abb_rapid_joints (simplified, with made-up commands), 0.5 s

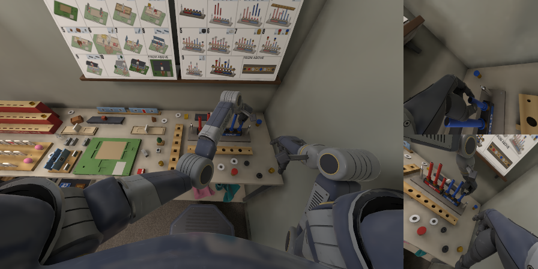R joints 96 19 -71 142 32 -107 1, 330 -274 231, 0 0 -100, 100 0 0, 72, tips 15 -12 123, 15 106 124, 6 43 74, -10 40 67, -22 39 60. L joints -46 57 30 42 -8 -61 -27, 574 -202 135, 0 -3 -100, -64 77 -2, 3, tips 15 -35 124, 17 -60 125, 7 -45 63, -10 -43 56, -22 -42 51. Torso joints 651. Base. Camera 104 0 700, 56 2 -83, 3 -100 0
T_ROB_R: MoveAbsJ [95.9,19.5,-71.0,141.9,31.7,-106.9,0.8], v10, fine, tool0;
T_ROB_R: g_MoveTo 71.7;
T_ROB_R: Set_thumb [15.1,-12.3,123.0];
T_ROB_R: Set_index [15.3,105.5,123.8];
T_ROB_R: Set_middle [6.0,43.3,74.0];
T_ROB_R: Set_ring [-9.7,39.7,66.6];
T_ROB_R: Set_little [-21.6,39.3,59.7];
T_ROB_L: MoveAbsJ [-46.2,57.5,29.9,42.1,-7.5,-60.6,-27.1], v10, fine, tool0;
T_ROB_L: g_MoveTo 2.6;
T_ROB_L: Set_thumb [15.1,-34.9,123.9];
T_ROB_L: Set_index [17.2,-59.8,125.3];
T_ROB_L: Set_middle [6.7,-45.2,62.6];
T_ROB_L: Set_ring [-10.4,-43.3,55.7];
T_ROB_L: Set_little [-22.1,-42.0,51.0];
Set_torso [651.2];
Set_base [0.0,0.0,0.0];

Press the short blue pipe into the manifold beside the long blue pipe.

T_ROB_R: MoveAbsJ [95.5,19.8,-70.8,141.5,31.7,-106.7,1.0], v10, fine, tool0;
T_ROB_R: g_MoveTo 71.5;
T_ROB_R: Set_thumb [14.9,-12.0,123.1];
T_ROB_R: Set_index [15.6,105.6,124.2];
T_ROB_R: Set_middle [6.0,43.3,73.9];
T_ROB_R: Set_ring [-9.8,39.8,66.4];
T_ROB_R: Set_little [-21.5,39.3,59.6];
T_ROB_L: MoveAbsJ [-45.7,56.4,30.0,39.5,-6.8,-57.0,-27.7], v40, fine, tool0;
T_ROB_L: g_MoveTo 0.0;
T_ROB_L: Set_thumb [19.1,-64.9,109.9];
T_ROB_L: Set_index [21.2,-29.8,110.3];
T_ROB_L: Set_middle [6.8,-45.5,62.3];
T_ROB_L: Set_ring [-10.6,-43.5,55.4];
T_ROB_L: Set_little [-21.7,-42.1,51.1];
